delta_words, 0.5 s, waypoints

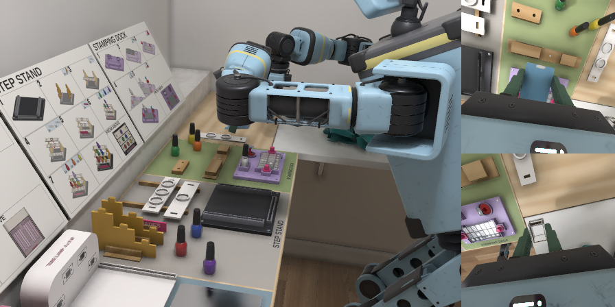R 168 497 1557, 0 100 -1, 18 1 98, 28. L 37 490 1355, -22 98 3, 18 1 98, 53. Base. Camera 622, 2 39 92, 100 -5 0

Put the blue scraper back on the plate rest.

R down 1 close 6 L left 30 down 69 away 80 tipaway 1 tipleft 7 close 10 B500500500
